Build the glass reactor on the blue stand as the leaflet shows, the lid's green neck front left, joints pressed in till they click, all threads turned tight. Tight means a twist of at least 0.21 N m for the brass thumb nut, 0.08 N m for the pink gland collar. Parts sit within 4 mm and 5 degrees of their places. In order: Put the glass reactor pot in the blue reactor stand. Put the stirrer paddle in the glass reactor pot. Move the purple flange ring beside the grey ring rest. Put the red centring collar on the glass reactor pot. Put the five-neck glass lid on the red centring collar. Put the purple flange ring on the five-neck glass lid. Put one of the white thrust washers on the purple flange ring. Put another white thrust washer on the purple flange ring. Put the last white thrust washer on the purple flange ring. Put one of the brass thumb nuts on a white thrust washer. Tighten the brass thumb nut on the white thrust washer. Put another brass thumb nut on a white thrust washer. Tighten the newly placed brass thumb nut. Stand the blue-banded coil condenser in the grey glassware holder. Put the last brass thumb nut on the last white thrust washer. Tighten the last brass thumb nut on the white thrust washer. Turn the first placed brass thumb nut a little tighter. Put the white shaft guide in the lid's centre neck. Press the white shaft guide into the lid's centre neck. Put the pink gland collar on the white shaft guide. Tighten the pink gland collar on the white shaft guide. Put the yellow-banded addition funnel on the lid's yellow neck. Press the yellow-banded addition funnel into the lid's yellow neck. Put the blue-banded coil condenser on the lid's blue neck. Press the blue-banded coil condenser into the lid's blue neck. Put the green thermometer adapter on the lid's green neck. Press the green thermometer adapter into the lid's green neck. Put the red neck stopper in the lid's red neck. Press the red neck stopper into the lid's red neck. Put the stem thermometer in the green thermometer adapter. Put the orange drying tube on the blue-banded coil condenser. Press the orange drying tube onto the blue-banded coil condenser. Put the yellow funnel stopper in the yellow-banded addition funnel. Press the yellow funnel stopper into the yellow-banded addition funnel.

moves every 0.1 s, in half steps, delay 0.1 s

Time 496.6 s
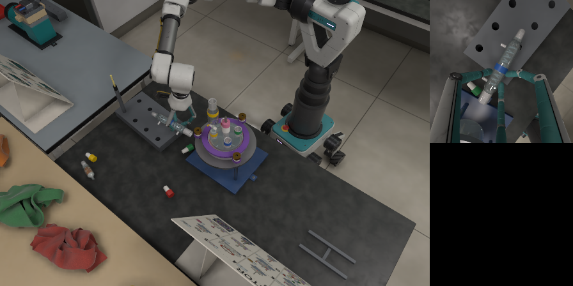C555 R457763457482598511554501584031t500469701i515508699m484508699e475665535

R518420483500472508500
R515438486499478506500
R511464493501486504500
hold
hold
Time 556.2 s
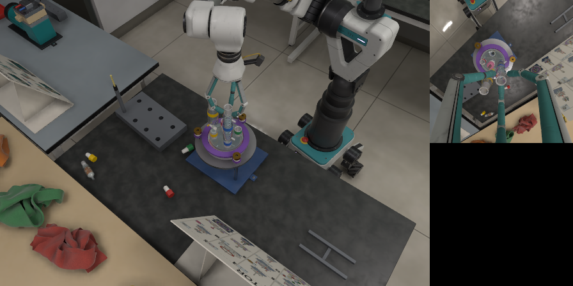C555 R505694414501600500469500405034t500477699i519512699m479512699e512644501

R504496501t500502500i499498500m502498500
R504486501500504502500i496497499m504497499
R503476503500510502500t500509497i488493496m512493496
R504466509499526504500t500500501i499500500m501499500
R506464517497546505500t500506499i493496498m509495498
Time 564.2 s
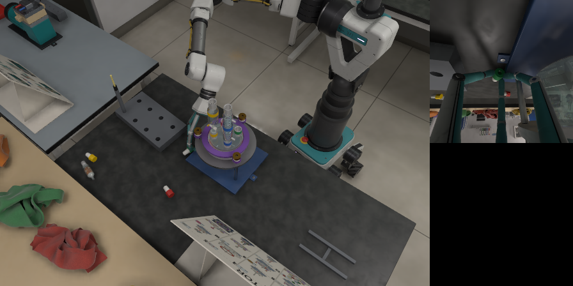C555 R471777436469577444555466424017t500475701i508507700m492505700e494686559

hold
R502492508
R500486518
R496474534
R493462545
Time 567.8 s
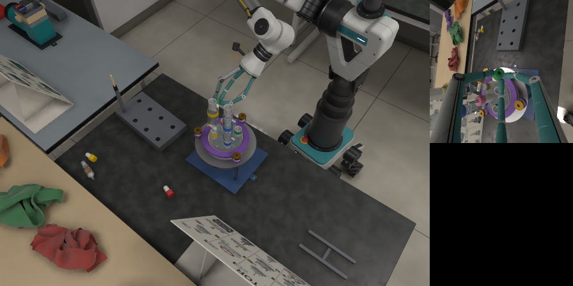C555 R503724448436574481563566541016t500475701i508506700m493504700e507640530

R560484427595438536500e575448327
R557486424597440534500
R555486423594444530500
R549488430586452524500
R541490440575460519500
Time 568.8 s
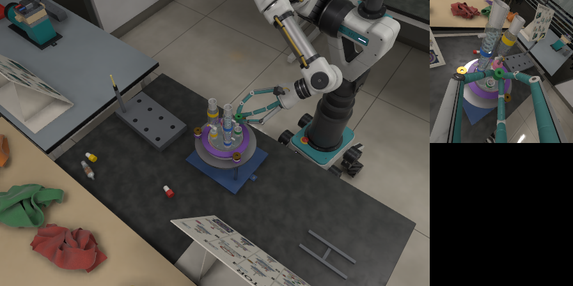C555 R517720429419558504506501600016t500475701i508506700m493504700e529633486

R504510499
hold
hold
hold
R502498500
hold
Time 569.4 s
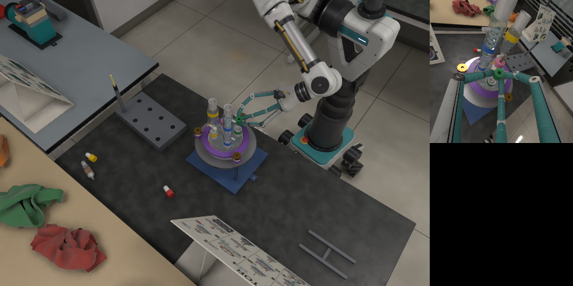C555 R517722428418558504505500600016t500475701i508506700m493504700e529634485

hold
R502498500497500495500
R500498500493500489500
R500498500492500483500
R498496500491500482500
hold
R502498500
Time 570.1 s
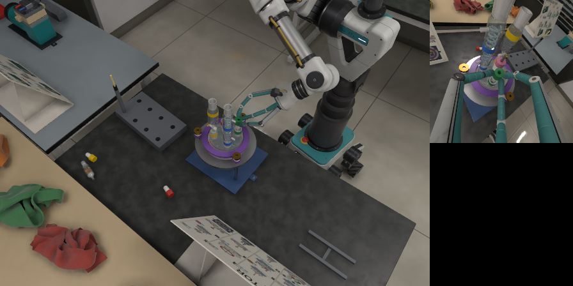C555 R517723428423564501505504600016t500475701i508506700m493504700e525634491

hold
hold
hold
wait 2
R502502501498500499500
R502508501
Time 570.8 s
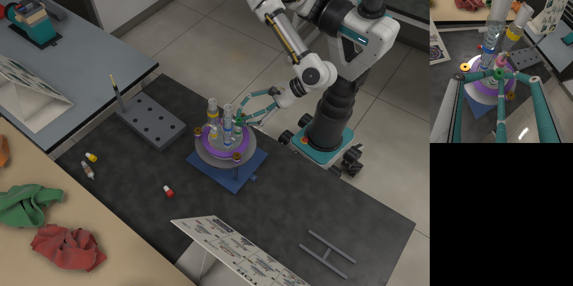C555 R517723428425566501505505600016t500475701i508506700m493504700e524634491

R502514501
R502518501
R502524500
R502526500e498512490
R502524500e500510490
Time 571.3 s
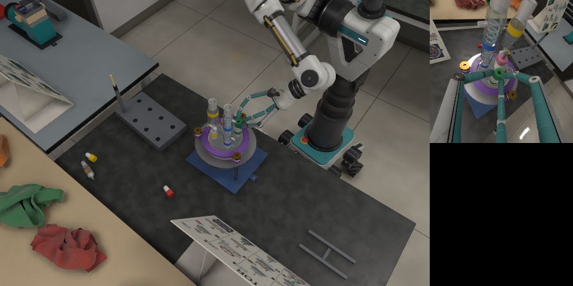C555 R517727428425567500505506600016t500475701i508506700m493504700e523636490

R504520499
hold
hold
hold
R502500500
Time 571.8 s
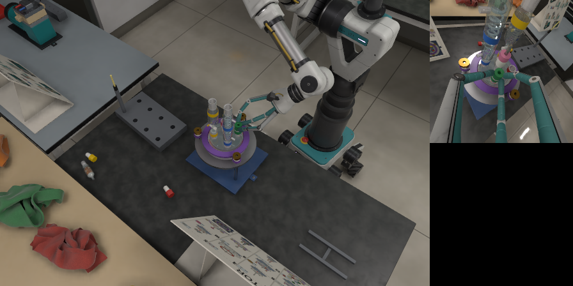C555 R517730428425566500505506600016t500475701i508506700m493504700e524637489

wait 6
R502500500
hold
hold
Rt500492500i507504500m494504500
Rt500493499i506503499m495503499
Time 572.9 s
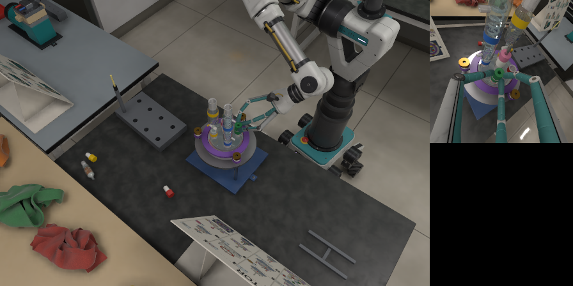C555 R517730428425566500505506600016t500475701i509506700m493504700e524637489

Rt500493499i505504499m495503499
Rt500494499i502502500m498501500
Rt500499500i500500501m500500501
Rt500501500i499498501
Rt500503500i499498500
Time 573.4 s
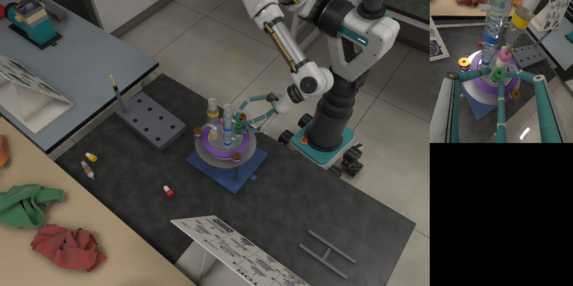C555 R517730428425567500505506600029t500467700i514508700m488507700e524637489

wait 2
R504488499t500509499i507504499m492505499
R506476499
R510462498t500507500i506503500
R512454497500500498500
R507458496500502490500
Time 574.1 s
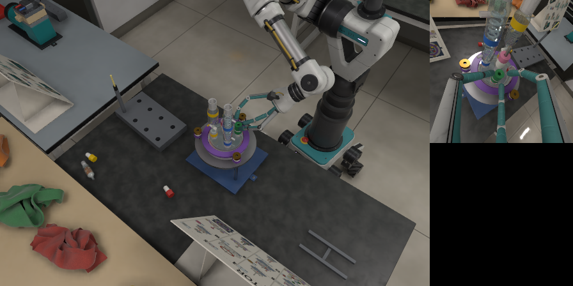C555 R517727428425566500505506600033t500477700i520511699m480512699e524635490

R501470498497502480500
R493480498496502466500
R487488499492502452500
R481490497491502438500
R477492498491502430500
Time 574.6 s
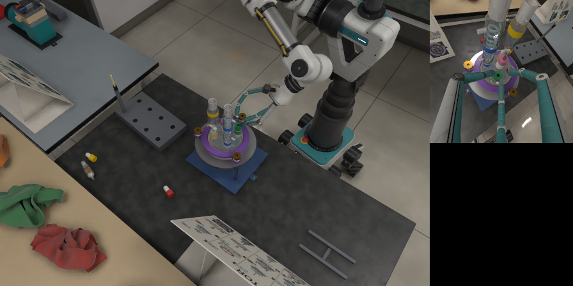C555 R517723427440580499507507599034t500477700i521511700m480512699e515638502

R474494496491502428500
R477496498491502430500
R479496497491502440500
R484500496492502452500
R489512497494502468500
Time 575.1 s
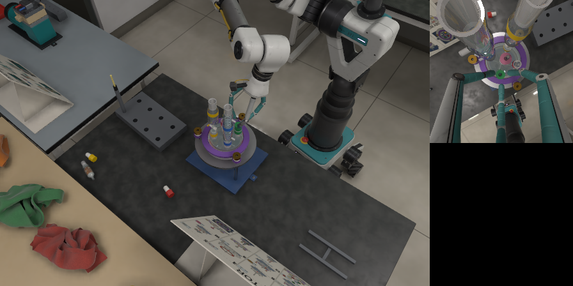C555 R515724427481598495512508599034t500477700i521511700m480512699e503651516

R495526497498500482500e482534513
R499530496e490522502
R501526498e494516499
R501516498e495510503
hold
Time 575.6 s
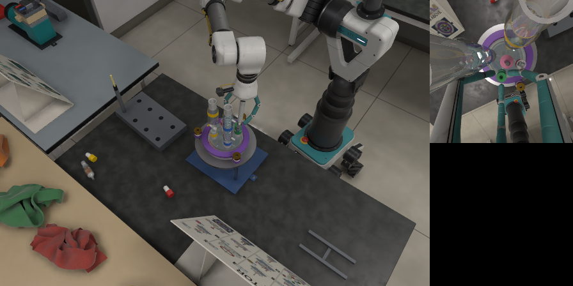C555 R514729426492599493513508599034t500477700i521511700m480512699e501655517

hold
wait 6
R504496499
hold
hold
Rt500506500i495498500m503498501
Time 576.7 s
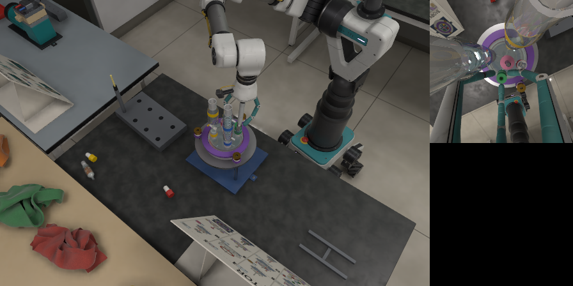C555 R514729426492599493513508599034t500477700i521511700m480512699e501655517

hold
Rt500506500i495498500m504497500
Rt500506500i495497500m505497500
Rt500506500m505497500
Rt500501500i500499500m501500500
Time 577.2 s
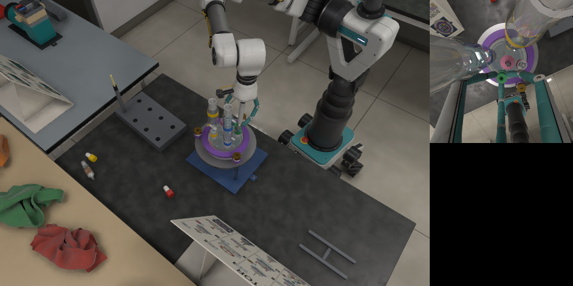C555 R514729426492599493513508599022t500484700i515509700m484509700e501655517

Rt500510496i488493495m512493495
Rt500519492i476486489m523486489
Rt500526489i467481484m531481485
Rt500521492i472484487m527484488
Rt500516494i477487490m522488491
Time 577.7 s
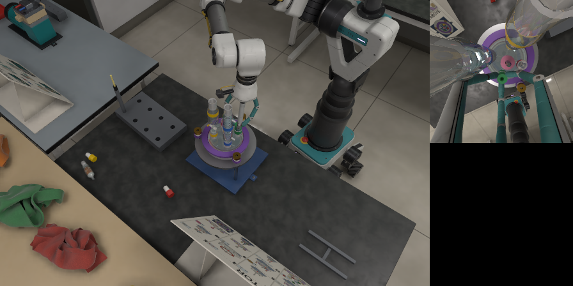C555 R514729426492599493513508599018t500487699i514508699m486508699e501655517

hold
R504500501
R502506501
R502512501
R502518501t500517494i474487489m523487490
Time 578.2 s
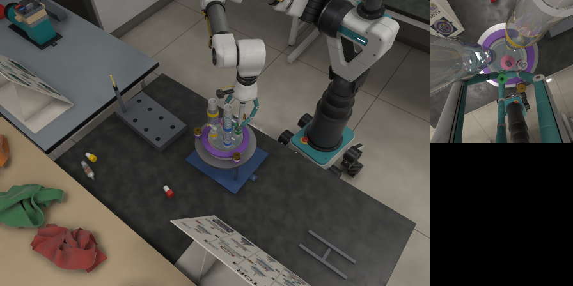C555 R514730426492599493513508599018t500486699i515508699m486508699e500655517

R502522501t500520493i471486488m526485489
R502526501t500522491i469485486m528484487
R502526500t500524491i467484485m530483486
R502524501t500524490i469483485
hold
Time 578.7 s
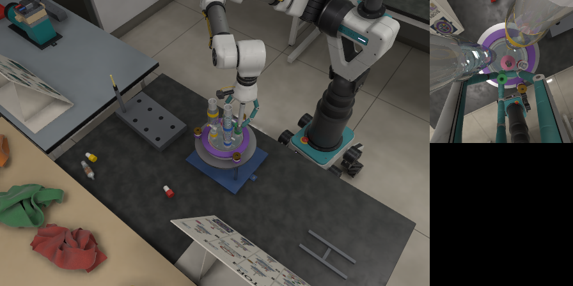C555 R514731425492599492514509599017t500487698i515507699m487507698e500656517

hold
R502508501
R502496501
R502490501
R502488501
R502488501500500500500
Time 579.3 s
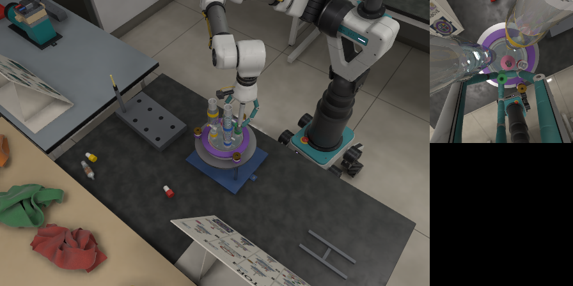C555 R514730426492599493514508599017t500486698i515507698m487507698e500656517

hold
hold
hold
hold
R504494501t500512496i484491494m516491494
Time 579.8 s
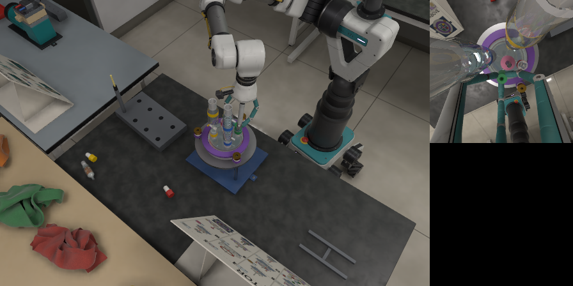C555 R514730426493600493514508599018t500486698i515507698m486507699e500656517

R504496501t500501500i500500501m500500501
R504498501t500499500i501500500m499500500
Rt500499500i501501500m499501500
Rt500499499i501501499m499501499
Rt500498499i502501499m498501499
Rt500494500i504503500m496503500
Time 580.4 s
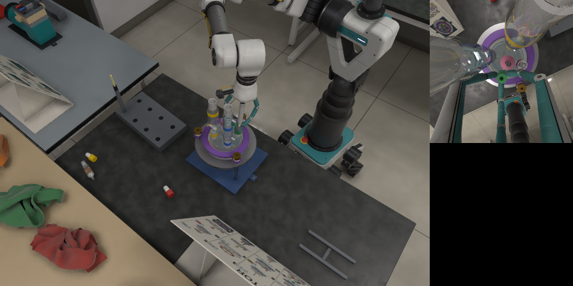C555 R514730426492599493514508599024t500483698i517509699m484509699e500656518

Rt500494501i503503501
Rm497502501
R502498500
R502496500t500499500m498501500
R504488501t500499500
R504476501i501500500
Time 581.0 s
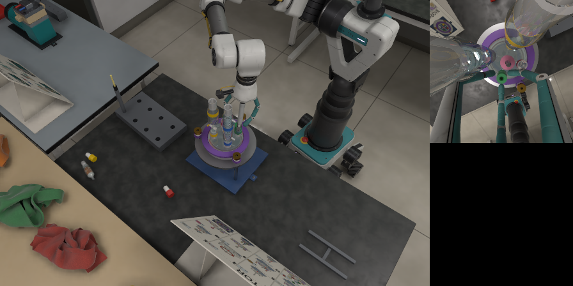C555 R514730426492599493514508599035t500476699i521512700m479512699e500656517

R507454502
R507436502
R505414503e514468505
R504398501e517460504
R504384501e522454499
